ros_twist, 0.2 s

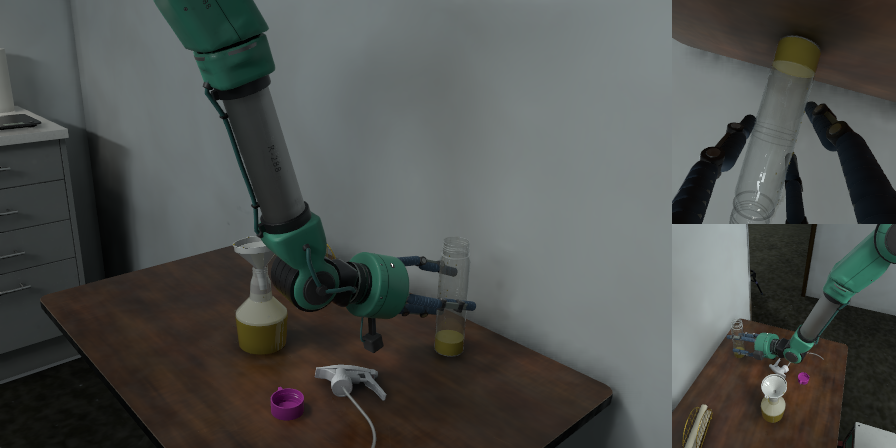R 940 -150 840, 93 -17 -32, -19 54 -82, 69. Camera 173 -747 1308, 61 72 -34, 77 -64 1

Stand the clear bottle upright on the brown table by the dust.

twist: {linear: {x: 0.000, y: 0.000, z: 0.000}, angular: {x: 0.00, y: 0.00, z: 0.00}}
gripper: {position: 0.100}
